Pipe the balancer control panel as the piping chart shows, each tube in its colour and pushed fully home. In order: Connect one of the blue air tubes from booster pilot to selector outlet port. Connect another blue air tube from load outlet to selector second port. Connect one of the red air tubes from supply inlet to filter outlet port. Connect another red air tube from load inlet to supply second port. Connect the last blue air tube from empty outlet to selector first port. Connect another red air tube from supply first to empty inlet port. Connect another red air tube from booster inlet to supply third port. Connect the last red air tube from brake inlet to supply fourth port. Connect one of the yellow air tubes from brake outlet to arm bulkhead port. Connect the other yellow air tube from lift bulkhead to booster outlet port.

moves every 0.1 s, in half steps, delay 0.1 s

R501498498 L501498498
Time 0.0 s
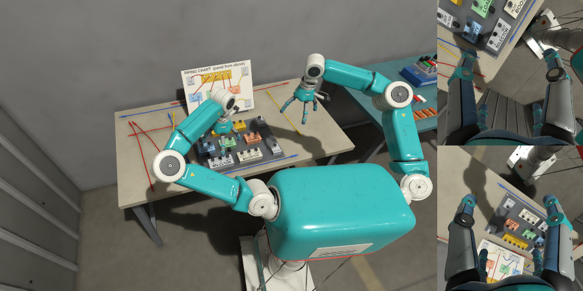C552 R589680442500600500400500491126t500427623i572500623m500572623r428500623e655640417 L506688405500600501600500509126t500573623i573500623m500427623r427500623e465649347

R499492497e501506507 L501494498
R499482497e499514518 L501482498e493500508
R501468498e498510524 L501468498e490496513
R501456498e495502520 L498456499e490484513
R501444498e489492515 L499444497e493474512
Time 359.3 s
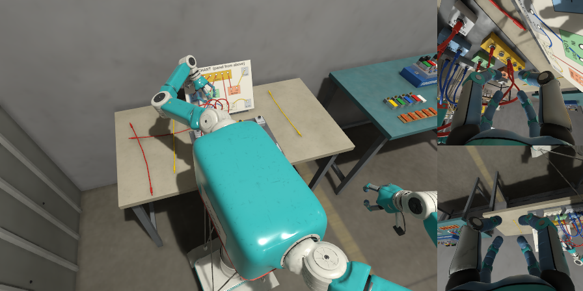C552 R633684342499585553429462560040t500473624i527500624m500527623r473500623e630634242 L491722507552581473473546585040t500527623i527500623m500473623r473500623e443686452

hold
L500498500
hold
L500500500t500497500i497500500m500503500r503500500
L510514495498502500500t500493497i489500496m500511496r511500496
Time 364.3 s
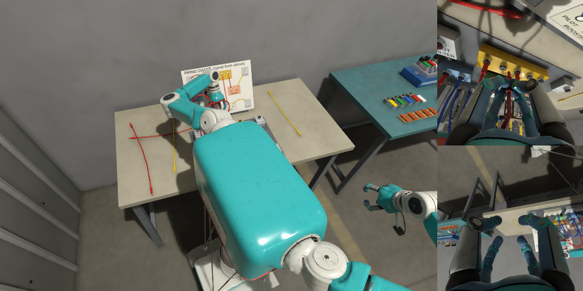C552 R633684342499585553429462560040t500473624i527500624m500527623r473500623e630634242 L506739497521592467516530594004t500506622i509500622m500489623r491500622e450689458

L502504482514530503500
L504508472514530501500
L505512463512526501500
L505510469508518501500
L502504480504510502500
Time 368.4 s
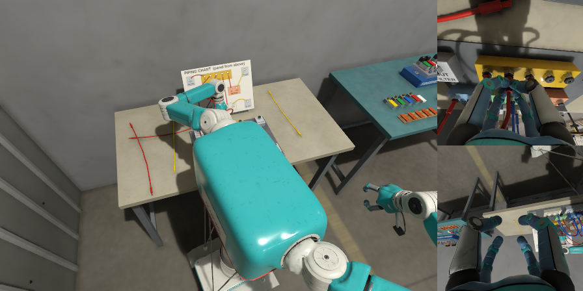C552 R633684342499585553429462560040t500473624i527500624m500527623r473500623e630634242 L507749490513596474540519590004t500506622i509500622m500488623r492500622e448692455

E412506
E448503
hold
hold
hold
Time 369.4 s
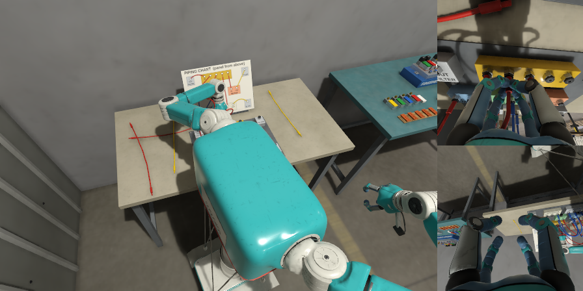C552 R633684342499585553429462560040t500473624i527500624m500527623r473500623e630634242 L507749490513596474540519590004t500506622i509500622m500488623r492500622e448692455

hold
hold
R497504507493510501500 Lt500475480i466500469r535500468
R493510514485520499500 Lt500483487i474500479m500531475r526500478
R491516524478530501500 Lt500502497i495500494m500508492r505500494
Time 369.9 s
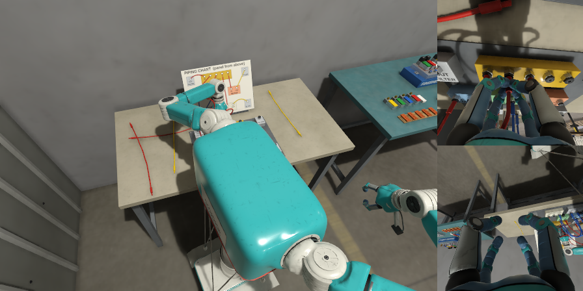C552 R632685344503588548434466566040t500473624i527500624m500527623r473500623e632633246 L507749490513596474540519590004t500506622i509500622m500488624r492500622e448692455

R489520528473536505500 Lt500517501i515500501m500488499r485500501
R487520527472538507500 Lt500520502i518500502m500484500r481500502
R486520525472540509500 L498494504t500519502i520500502m500483501r480500502
R483522523472540509500 L492480518t500508501i510500501m500486501r490500501
R479522521473540511500 L484460534498498499500i503500500m500491500r497500500
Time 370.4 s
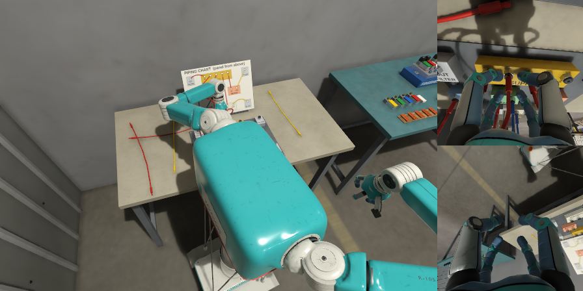C552 R629692350509597522463483591040t500473624i527500624m500527623r473500623e638629268 L507747492513596474540519590042t500528623i528500623m500472623r472500623e448691455

R477522516474538514500 L482430542496492498500t500499500m500498500r501500500
R474520512475538515500e503494565 L483404541494488499500m500503500
R473520510476540518500e501498560 L484388534494486499500m500505500e499436526
R473522511478540518500e502508552 L489384528493486497500e499426522
R474522512481538522500e504516544 L504386515491484496500e501428521
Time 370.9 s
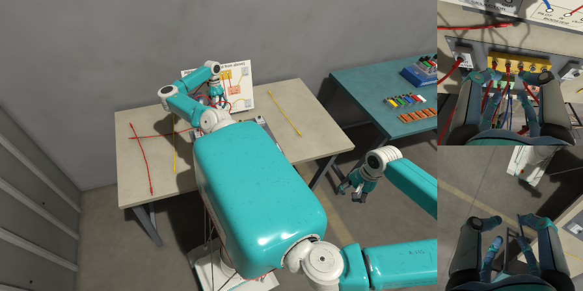C552 R622698353497600498500502600040t500473624i527500624m500527623r473500623e639629286 L503723502518594470531523592041t500527623i527500623m500472623r473500623e448677461

R477522511483538523500 L522390499491482496500e502436514
R479522512483540523500 L547406476491482496500e506460511
R480522515484538524500 L566426454491484496500e506480507
R481524517487538527500 L577446439493486497500e509492509
R481522517489538528500 L582456433494486495500e509490509
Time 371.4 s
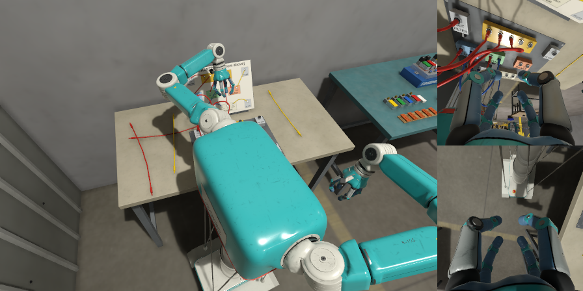C552 R615705357469594488536523591040t500473624i527500624m500527623r473500623e641636294 L518699491527590466517530594040t500527623i527500623m500473623r473500623e449667464

R483522517492538527500 L584462429494486495500
R482522516494540528500 L584462429494486495500
R482524514495540529500 L584462429494486495500
R482524514497538530500 L584462429494484495500
R482522514500538529500 L583462431494484495500
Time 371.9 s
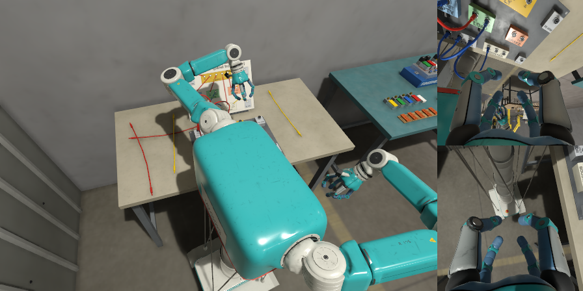C552 R611711361445584497555539574040t500473624i527500624m500527623r473500623e643647293 L539691474534588466507534594040t500527623i527500623m500473623r473500623e455663469

R482522514501538527500 L581462432494486493500
R484516510501530522500 L563470446494490493500
R488510507501520516500 L542478462495492496500
R494504504503510508500 L520488481
hold
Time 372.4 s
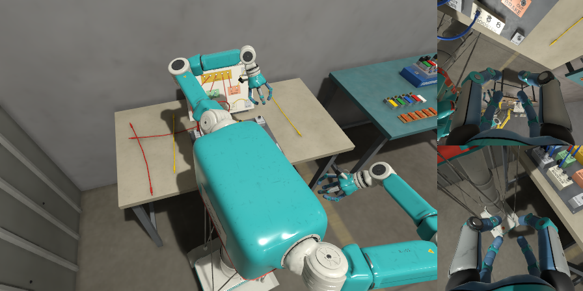C552 R607715365432573513563549560040t500473624i527500624m500527623r473500623e644656289 L554684462540585465500538593040t500527623i527500623m500473623r473500623e463655473

hold
hold
hold
hold
R500500500
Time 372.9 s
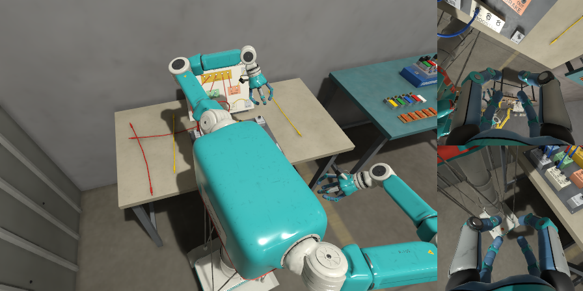C552 R607715365432572513563549560040t500473624i527500624m500527623r473500623e645656288 L554684461540585465500538592040t500527623i527500623m500473623r473500623e462655473

hold
hold
hold
B500500501
B499500506
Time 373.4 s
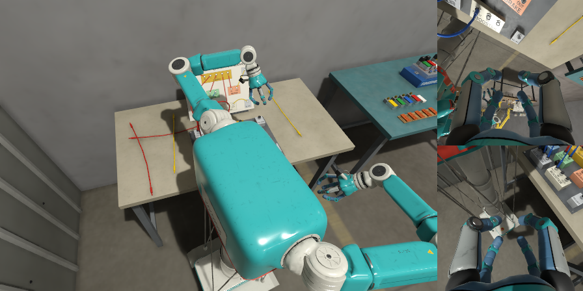C552 R608716365432573513563549560040t500473624i527500624m500527623r473500623e645656289 L554684462540585465500538592040t500527623i527500623m500473623r473500623e462655473

B497500513
B496500521
B495501527
B493501534
L497498501 B491502540
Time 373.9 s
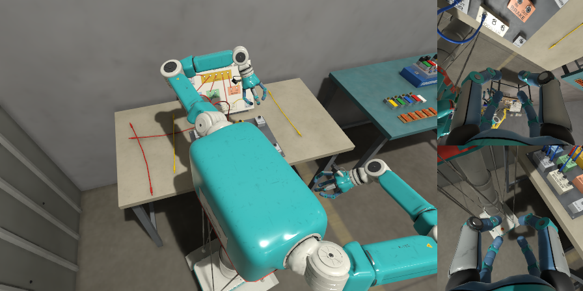C552 R604715368432573508559548565040t500473624i527500624m500527623r473500623e646656295 L543684461543585468493538592040t500527623i527500623m500473623r473500623e451656466

B490503547
R497498501 B490504554
B489505562
B487506570
B486508577
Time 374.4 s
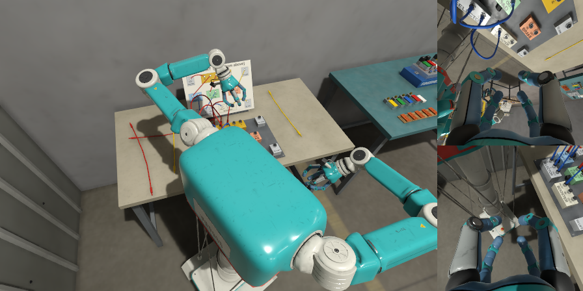C552 R594716376431572496547549573040t500473624i527500624m500527623r473500623e648656311 L519684458547585476478538590040t500527623i527500623m500473623r473500623e427656447

B486509586
L497498500 B485511593
R500498503 L499498501500498500500 B485511600
B486513607
L499498498 B485514610
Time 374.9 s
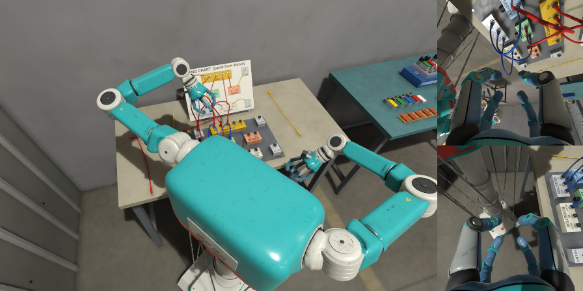C552 R577715385434573480528548583040t500473624i527500624m500527623r473500623e645656335 L484684445552585489456538581040t500527623i527500623m500473623r473500623e398656413

B485516612
R499498498 B485517615
L499498498 B484519616
B484521616
B484523615
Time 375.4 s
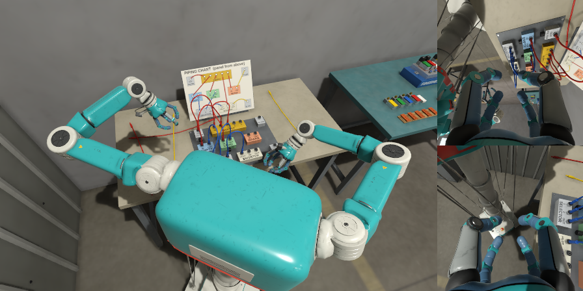C552 R555715392443573461502548587040t500473624i527500624m500527623r473500623e635656365 L448684421553585505434538565040t500527623i527500623m500473623r473500623e376656364

R500498500 B483525616
L500498500 B483526615
B484528612
B483530609
R500498500 B484532607
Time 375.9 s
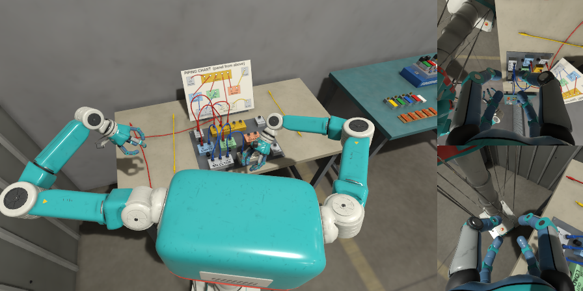C552 R533716393458572446476549584040t500473624i527500624m500527623r473500623e617656391 L422684389549585520418538542040t500527623i527500623m500473623r473500623e370656313

B484534602
B485536596
L500498502 B485538593
B486539588
B486541582
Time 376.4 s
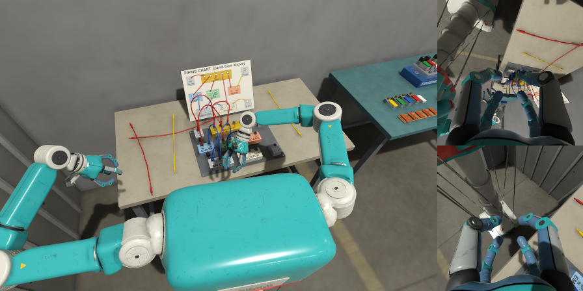C552 R514715389472573437456549575040t500473624i527500624m500527623r473500623e597656408 L408684358543585532410538520040t500527623i527500623m500473623r473500623e377656272

B487542574
L501498502 B488544566
B489545562
L500498500 B490547552
B492547548
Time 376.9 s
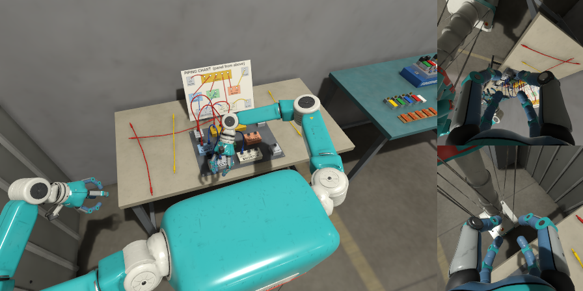C552 R505716385482572434445549568040t500473624i527500624m500527623r473500623e584656416 L404684339538585538408538507040t500527623i527500623m500473623r473500623e385656249

R503496497 B494548545
B497549533
L498498504500502500500 B501550527
B509551527
B520552519
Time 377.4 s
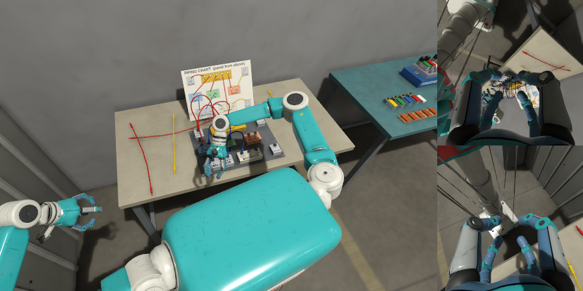C552 R496715381490573432437548561040t500473624i527500624m500527623r473500623e570656423 L402684324533585542408538496040t500527623i527500623m500473623r473500623e394656232

R497500505 B530551517
B539551527
B547551540
B553551548
L497500500 B556552554
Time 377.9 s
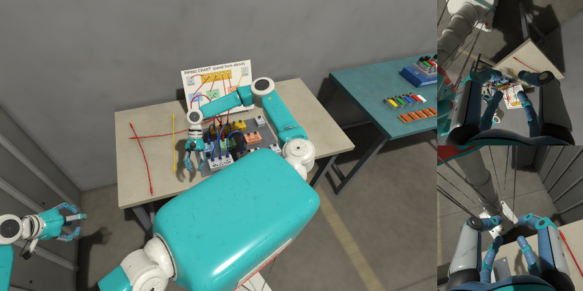C552 R471715393503573431427548548040t500473624i527500624m500527623r473500623e537656446 L389684319525585547410538479040t500527623i527500623m500473623r473500623e399656227

B558552555
R501498498 B557553553
B553554545
B547555537
B540556526
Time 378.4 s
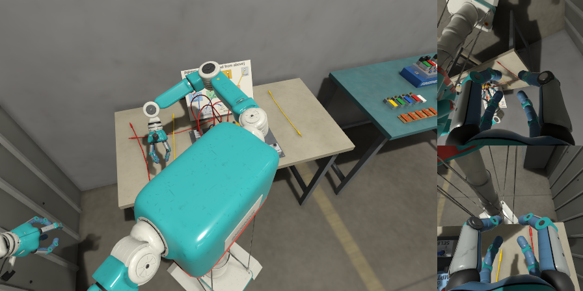C552 R436716402520572434417549528040t500473624i527500624m500527623r473500623e486656470 L375684309512585552418538457040t500527623i527500623m500473623r473500623e408656223

B530557512
R504496499 B520558498
L505496497
hold
L504496499
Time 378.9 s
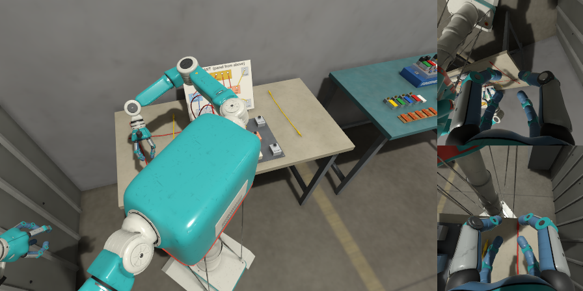C552 R429715406521573435417548527040t500473624i527500624m500527623r473500623e476656475 L369684312511585552419538456040t500527623i527500623m500473623r473500623e404656226

hold
L499498498
hold
hold
hold
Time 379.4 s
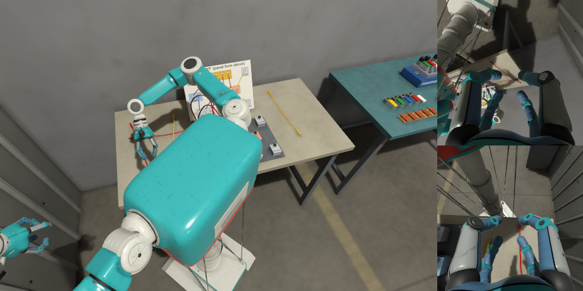C552 R427715405523572435416549525040t500473624i527500624m500527623r473500623e475656475 L370684311510585552420538454040t500527623i527500623m500473623r473500623e406656225

hold
R492522496 B500500500
R483550490
R476574480500498500500
R473588482 L503496498
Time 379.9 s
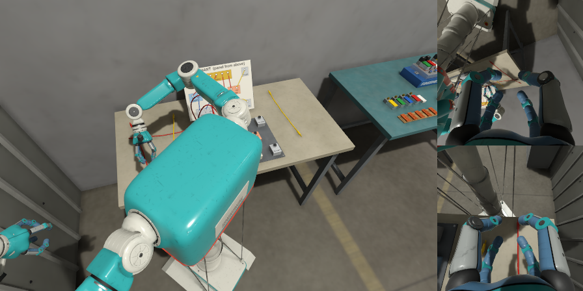C552 R424725403523572435416549524040t500473624i527500624m500527623r473500623e471663472 L370684310510585552420538454040t500527623i527500623m500473623r473500623e406656225

R469596483e465562461 L501498502
R469594483e467560457
R476572483e472550461
R484550487501498502500
R491522494 L503496498
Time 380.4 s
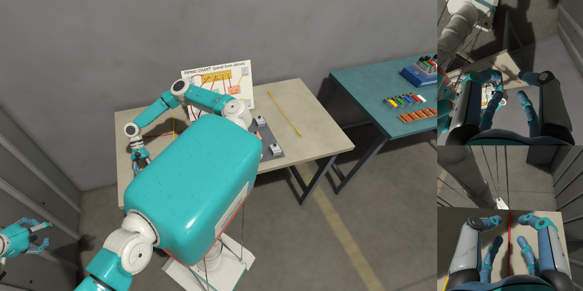C552 R417747399524572435416549524040t500473624i527500624m500527623r473500623e463677462 L370684311510585552420538454040t500527623i527500623m500473623r473500623e405656226

hold
hold
hold
R508510490t500504500i496500500m500497500r503500500
R512526479500502500500t500507498i490500497m500490497r509500497
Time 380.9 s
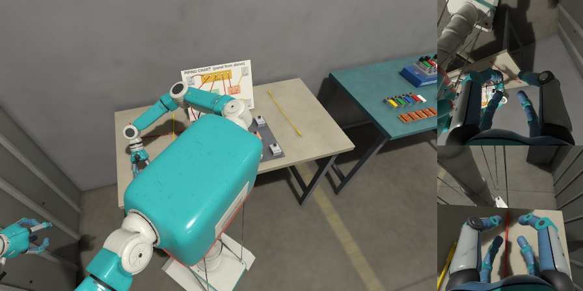C552 R417749398523573436416548524039t500474624i527500624m500526623r474500623e463678461 L370684311510585552420538454040t500527623i527500623m500473623r473500623e405656226

R518540470t500503500i497500500m500497500r503500500
R520546466500502500500
R518554470500502500500
R511556480500502500500i501500500
R505542489m500501500
